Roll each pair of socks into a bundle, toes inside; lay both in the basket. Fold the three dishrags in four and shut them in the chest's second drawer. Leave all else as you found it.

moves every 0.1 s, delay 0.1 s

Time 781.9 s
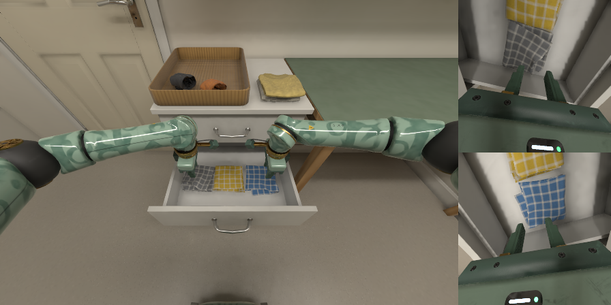C550 R538621332500600509502491600040e597543292 L468620333496599510498510401040e407554292 E500550

hold
R504486493499502500505 L501507499499500500495
R508473486498504500510 L502515498498500501489
R510467483497504500500 L503519497497500501500
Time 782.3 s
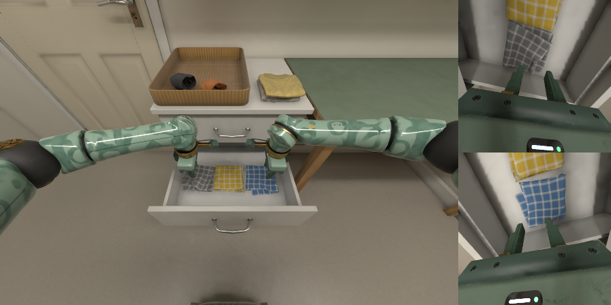C550 R539619331500600508503492600045e598542292 L468621333496599509498509400036e407554292 E500550

R510467483497504500505 L503520497497499501494
R510466483497505500500 L503520498498500501500
R510466483496505500505 L503519497498500501495
R510467482496505500500 L503519497498500501500
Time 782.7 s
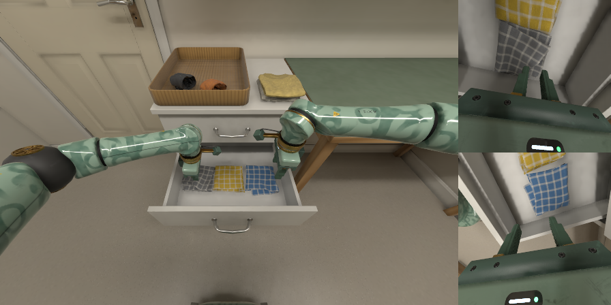C550 R543605324500600505510495599055e605534288 L469630332494600505498505400023e411559292 E500550

R510468483497505500505 L503520498498500502494
R511470486498505500500 L503520498497500502500
R512474489499506500505 L503518498
R512476490499507500500 L502515498499500500500
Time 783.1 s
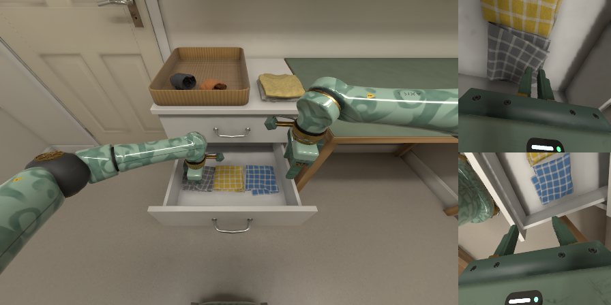C550 R547592317500600501517499599065e610527284 L470638331492600501498501400012e416563292 E500550

R512476490499508500505 L500510499
R512476490500507499500 L500508499
R512475490500507499505 L500508500
R512475490500507500500 L500508500
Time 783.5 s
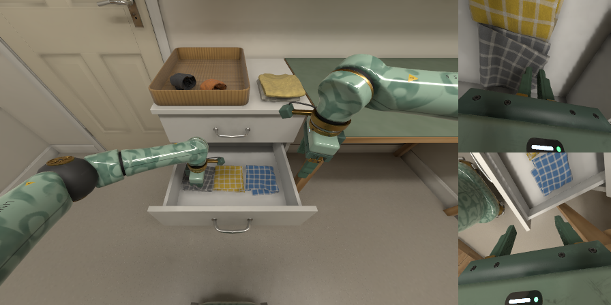C550 R552582314500600500527500596075e615523279 L471644331492600500498500400012e418567291 E500550

R511478491500507500500 L500507499
R507486494 L500505499
hold
R500499499499500500500
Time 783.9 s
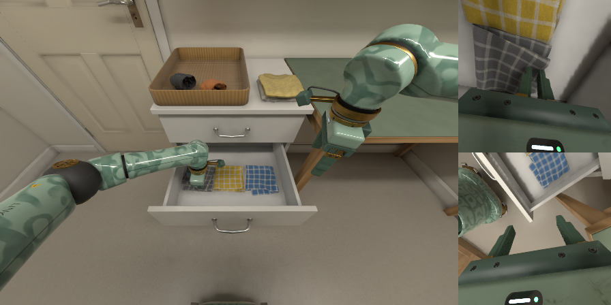C550 R556574310500600501536499593080e619520274 L471647331492600500498500400012e419568291 E500550

hold
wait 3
L500500500
hold
L500500499
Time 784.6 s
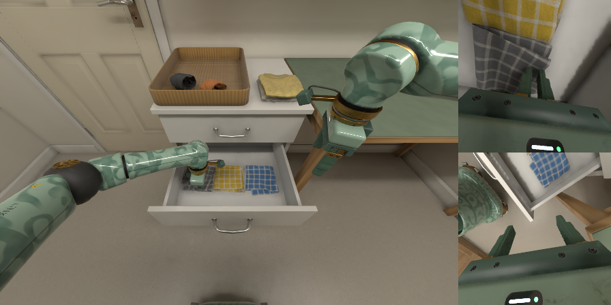C550 R556574310500600500536500593080e619519274 L471647331492600500498500400012e419568291 E500550

L500500499
hold
L500501500
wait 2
L500500499
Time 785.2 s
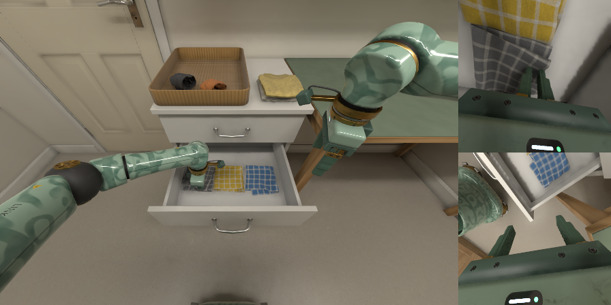C550 R556574310500600500536500593080e619519274 L471648331492600500498500400012e419569291 E500550

L501500499
L502500499
L503500500
L503500500
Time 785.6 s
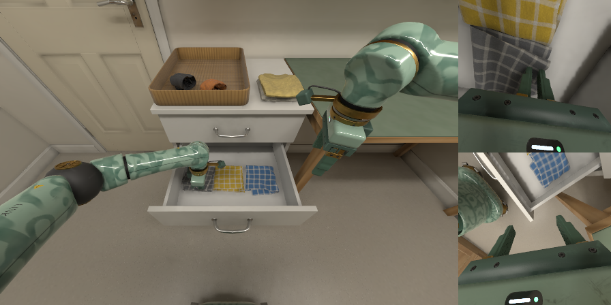C550 R556574310500600500536500593080e619519274 L471648331492600500498500400012e419569291 E500550

L503500499
L503500499500499501500
L504500499
L504500500
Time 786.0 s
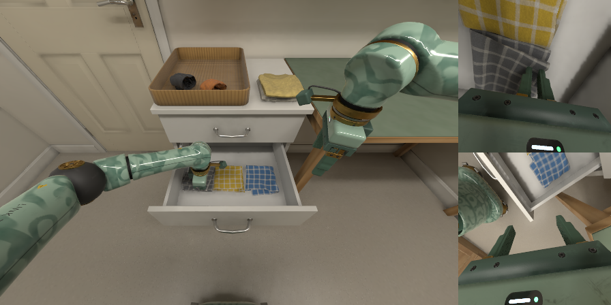C550 R556574310500600500536500593080e619520274 L473648331491600500499500400012e421569291 E500550

L503501500
L503501499
L503500499
L503500499
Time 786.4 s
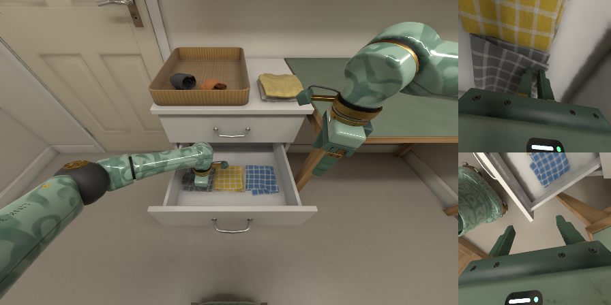C550 R556574310500600500536500593080e619519274 L474649331491600500499500400012e422570291 E500550

L503501500
L503501500
hold
L501500499
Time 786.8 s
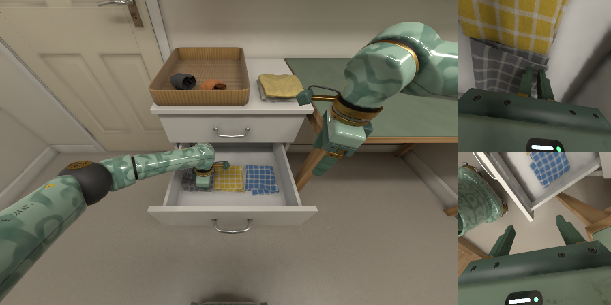C550 R556574310500600500536500593080e619519274 L475649331491600500499500400012e424570291 E500550

L500500499
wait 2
L500495500
L500490500
L500487500
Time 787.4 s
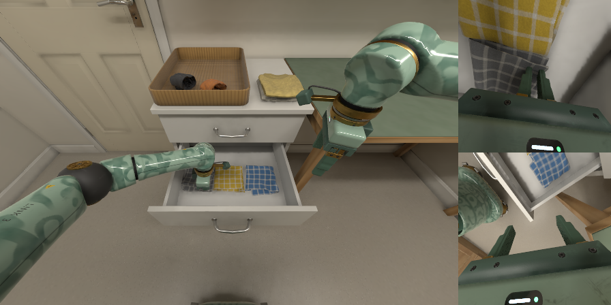C550 R556574310500600500536500593080e619519274 L475649331491600500499500400012e424570291 E500550

L500486499
L497482498500500499500
L494477497
L491475496500500498500
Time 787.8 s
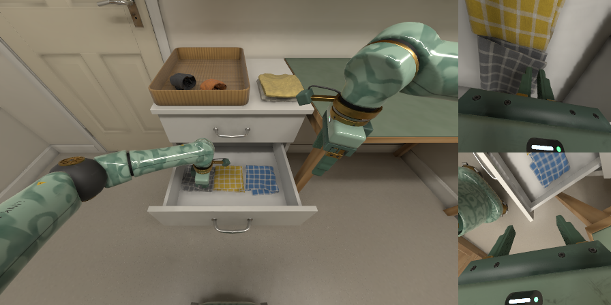C550 R556574310500600500536500593080e619519274 L475643330492600500499500400012e421567292 E500550

L492475495499500498500
L492475496499500498500
L492475496500500498500
L492475496500501498500
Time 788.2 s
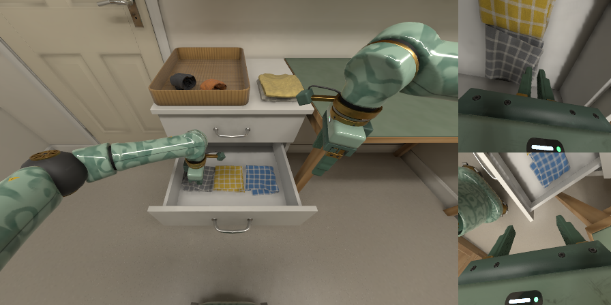C550 R556574310500600500536500593080e619519274 L472633329494600500499500400012e413561292 E500550

L492475496500501498500
L492475496499500498500
L492475495499500498500
L492475495500500498500
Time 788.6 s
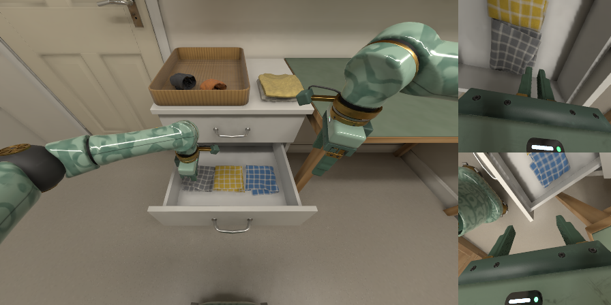C550 R556574310500600500536500593080e619519274 L468623327498600500498500400012e407556291 E500550

L493477495500500498500
L495485497
hold
hold
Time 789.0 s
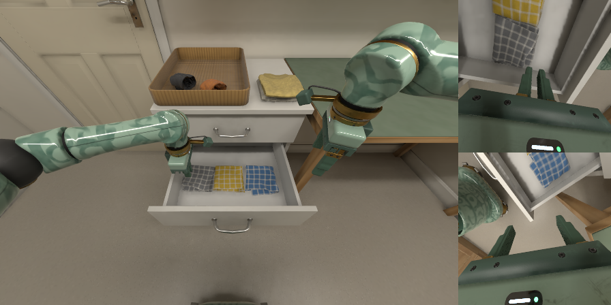C550 R556574310500600500536500593080e619520274 L465614326500600500498500400012e402551290 E500550

hold
L501495488502500500500
L502491476504500500500
L503489470505500500500
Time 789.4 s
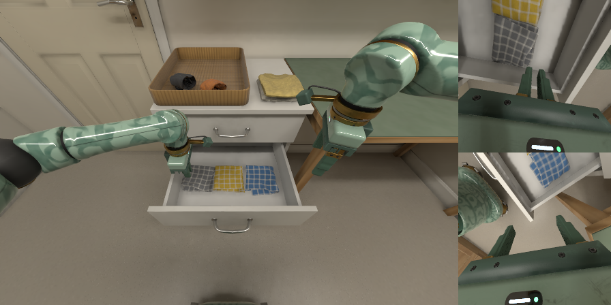C550 R556574310500600500536500593080e619519274 L465613324500600501498501400012e401551289 E500550

L503490470505500500500
L503491469504500500500
L503491469504500500500
L503496469505500500500
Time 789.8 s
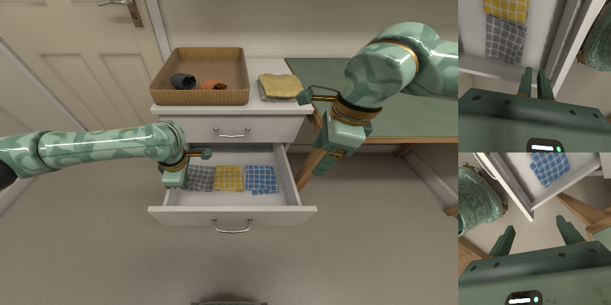C550 R556574310500600500536500593080e619519274 L466609311500600508498508400012e396548287 E500550

L502503468506500500500
L502507467506500500500
L503506467506500500500
L503506467506500501500
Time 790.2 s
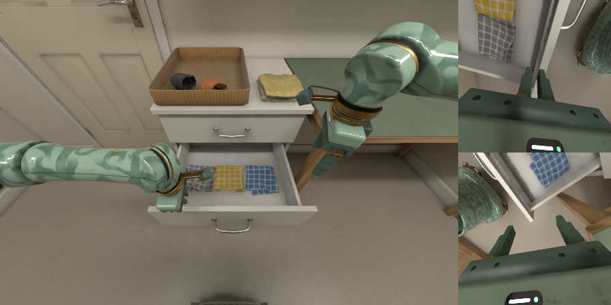C550 R556574310500600500536500593080e619520274 L467610298501599517498517401012e394549285 E500550

L503507469506500501500
L502511479506500500500
L501515490507500500500
L500518495508500500500
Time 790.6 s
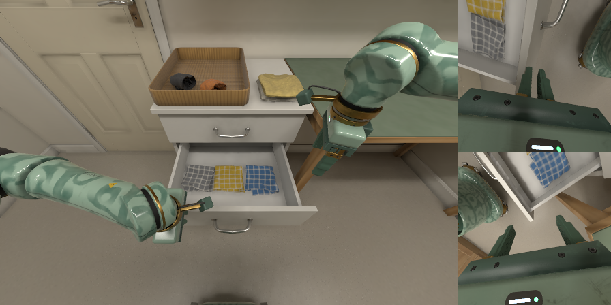C550 R556574310500600500536500593080e619519274 L468613286501597526498526403012e397553286 E500550

L501518496508500500500
L501518496508500500500
L500518498508500500500
L500514501507500500500
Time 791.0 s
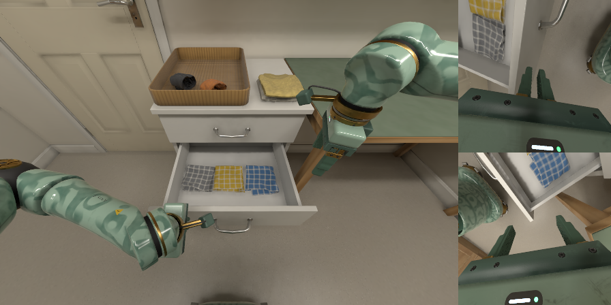C550 R556574310500600500536500593080e619519274 L469621285501593537499537407012e399561284 E500550

L500510505506500500500
L500509507506501500500
L500508507506501500500
L499505504
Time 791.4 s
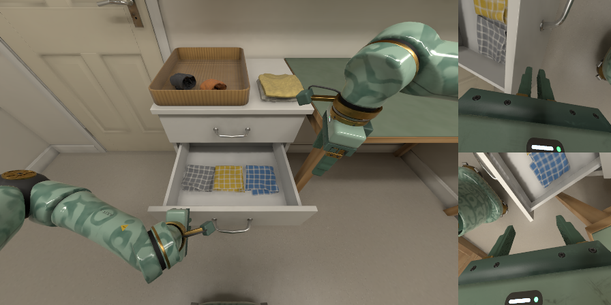C550 R556574310500600500536500593080e619519274 L469626287501589546498546411012e399566282 E500550

L500501502
hold
hold
L500499503501499500500
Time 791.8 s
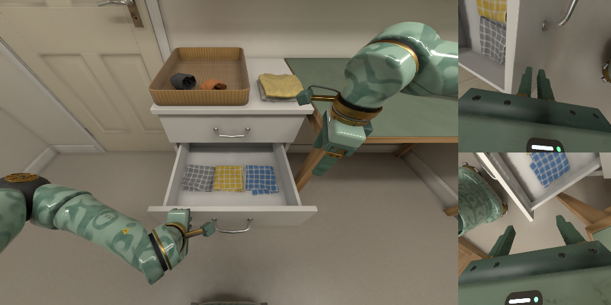C550 R556574310500600500536500593080e619519274 L469628288501588548498548412012e399567282 E500550

L500499506502499500500
L500500508503499500500
L500499508
L500499507502500500500
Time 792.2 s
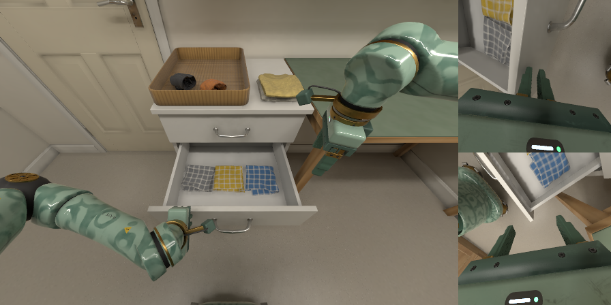C550 R556574310500600500536500593080e619520274 L469628290501586550499550414011e400567282 E500550

L500499510503500500500
L500500513
L500500516504500500500
L500500521505500500500
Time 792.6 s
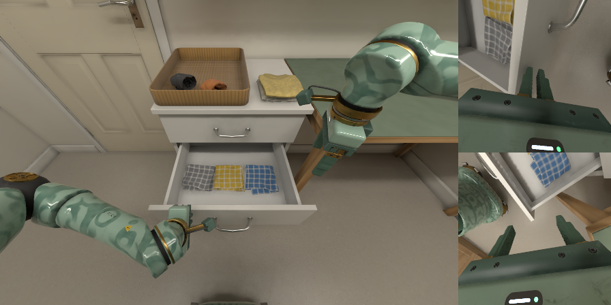C550 R556574310500600500536500593080e619520275 L469628292501586551499551414010e399567282 E500550

L500500525507500500500
L500500528508500500500
L500500528508500500500e501494504
L500500528507500500500
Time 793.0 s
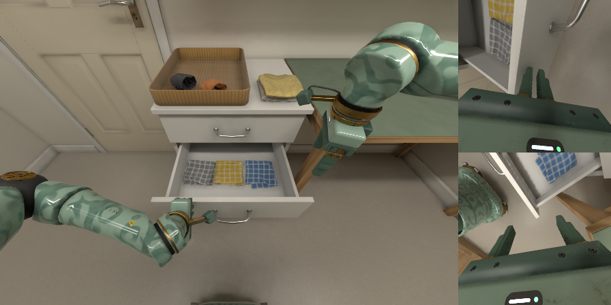C550 R556574310500600500536500593080e619520275 L469628299501582557499557418010e399566282 E500550

L500500528507500500500
L500499528508500500500
L500499527508500500500
L500499527508500500500
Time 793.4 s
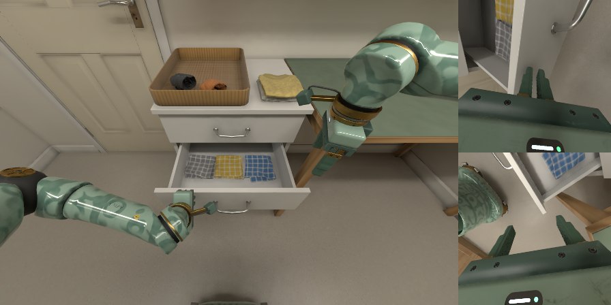C550 R556574310500600500536500593080e619520275 L469628308501577564499564423010e400565284 E500550

L501499527507500500500
L501499528507500500500e504495505
L501499528507500500500e504495505
L500499527508500500500e504496504
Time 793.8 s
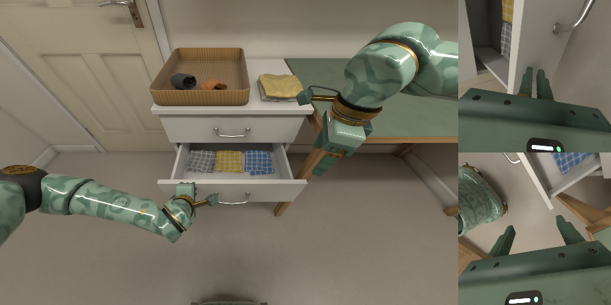C550 R556574310500600500536500593080e619520275 L469628317501572569499569428010e401564285 E500550

L500499527508500500500
L500498527507500500500
L501498528507500500500
L501498527507500500500
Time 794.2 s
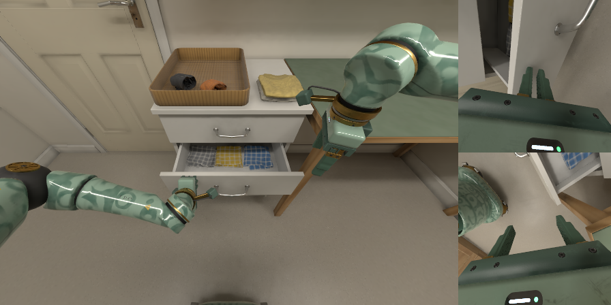C550 R556574310500600500536500593080e619520275 L469628325501566575499575434010e402563286 E500550

L501498527508500500500
L501498527508500500500
L501498527507500500500e507497506
L501497527507500500500e507496506
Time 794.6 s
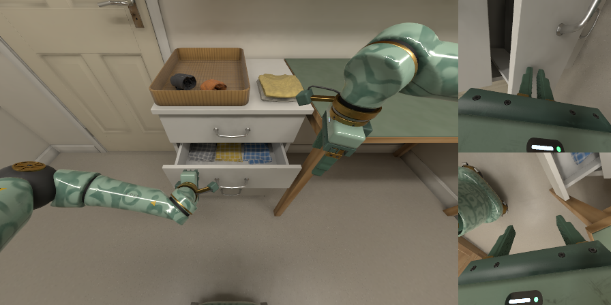C550 R556574310500600500536500593080e619520275 L469629334501559580499580441010e403564286 E500550

L501497527507500500500e507498505
L501497527507500500500e507499504
L501497526507500500500e507500504
L501497527508500500500e508500504
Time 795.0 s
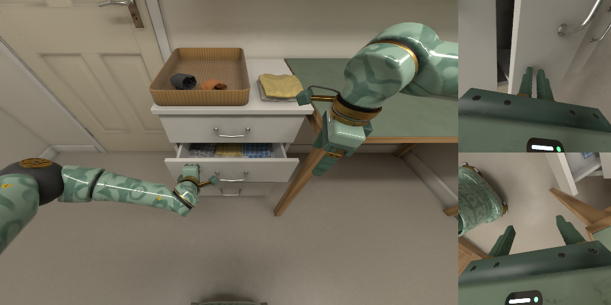C550 R556574310500600500536500593080e619520275 L469629342501553585499585447010e406563288 E500550

L501497526507500500500e508500505
L501496524506500500500e507499504
L501496521505500500500e507499504
L501496519504500500500
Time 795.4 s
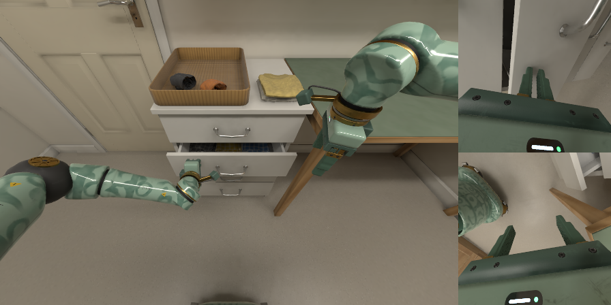C550 R556574310500600500536500593080e619520274 L469629349501547588499588453010e408564289 E500550

L501496519504500500500
L501496520504500500500
L501496519504500500500
L501496514
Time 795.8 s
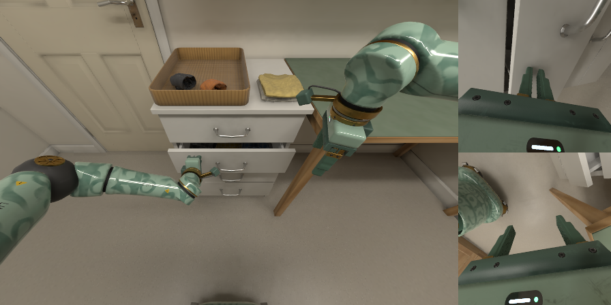C550 R556574310500600500536500593080e619520274 L470629355501544590499590456010e410564290 E500550

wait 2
L501496508
L501495510502500499500
L502495512
L502495513
